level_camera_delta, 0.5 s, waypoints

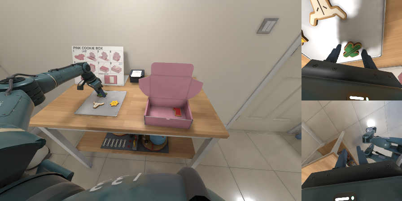R 436 275 69, -8 100 4, -33 1 -94, 30. L -357 429 585, 12 98 17, -81 0 59, 62. Base. Head 19 40. Camera 447, 0 64 77, 100 0 0

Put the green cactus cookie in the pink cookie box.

L500500500500500500491 B500500500
